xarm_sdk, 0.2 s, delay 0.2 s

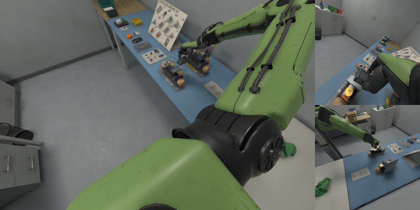R 512 -494 200, 4 18 -98, 98 17 7, 15, tips 15 26 124, 15 68 125, 7 45 63, -10 42 56. Base. Camera 105 -35 661, 40 -26 -88, -54 -84 0
arm.set_servo_cartesian([512.1, -494.2, 199.5, 176.0, -9.8, 100.7])
arm.set_gripper_position(136)
arm.move_thumb(14.6, 26.3, 124.0)
arm.move_index(14.6, 68.3, 124.8)
arm.move_middle(6.8, 45.0, 62.8)
arm.move_ring(-10.1, 42.4, 55.9)
base.move(0.0, 0.0, 0.0)

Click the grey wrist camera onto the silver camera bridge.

arm.set_servo_cartesian([523.2, -470.8, 181.3, 175.6, -6.3, 94.3])
arm.set_gripper_position(4)
arm.move_thumb(18.4, 63.2, 108.1)
arm.move_index(21.6, 32.1, 108.7)
arm.move_middle(6.9, 45.0, 62.7)
arm.move_ring(-10.1, 42.4, 55.8)
base.move(0.1, 0.0, 0.0)
